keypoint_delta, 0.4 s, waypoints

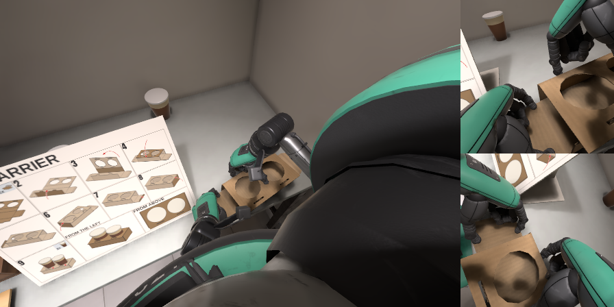R 70 526 266, 32 94 -13, -87 35 35, 62, tips 15 -6 124, 15 98 125, 6 44 74, -10 40 66, -21 39 59. L -3 578 193, 40 89 21, 48 -1 -88, 45, tips 16 -6 123, 15 -89 124, 6 -43 75, -10 -40 66, -21 -39 60. Base. Head -36 54. Camera 593, 2 83 56, 100 -3 0

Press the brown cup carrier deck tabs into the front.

R500503502496501501504499498t500500500i501498501m500500500r500501499l500499500 L500510500497499498502502490t498499501i499501501m500500500r500500500l500500500 B500500500
